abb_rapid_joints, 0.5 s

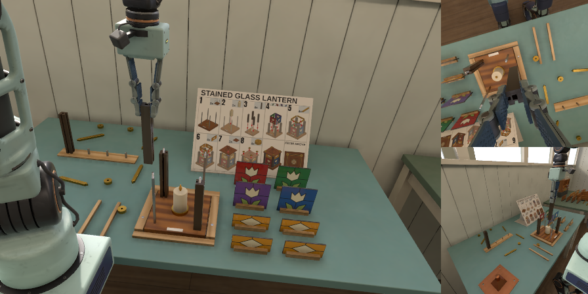R joints -27 -17 -41 112 -11 80 -11, 316 -125 361, 2 1 -100, 0 100 1, 22. Torso joints 357. Base. Camera -325 -319 657, 86 2 -51, 7 -99 8
MoveAbsJ [-27.4,-17.2,-40.9,112.5,-10.6,80.1,-10.6], vmax, fine, tool0;
g_MoveTo 21.6;
Set_torso [356.9];
Set_base [0.0,0.0,0.0];

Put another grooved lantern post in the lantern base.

MoveAbsJ [-25.3,-20.9,-40.6,114.7,-13.1,81.3,-11.5], vmax, fine, tool0;
g_MoveTo 0.0;
Set_base [-0.1,-0.1,0.0];
